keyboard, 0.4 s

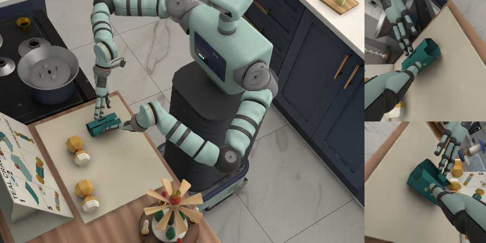R -174 1381 1106, -26 96 10, 7 12 -99, 25, tips 47 87 62, 23 120 81, 4 129 85. L -52 1378 919, -1 96 -29, 88 -13 -47, 24, tips 47 -87 62, 22 -119 84, 4 -129 85. Base. Camera 1433, 9 80 60, 99 -11 0

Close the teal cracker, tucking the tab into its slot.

R> d5 f4 s8 L> a1 r1 w1
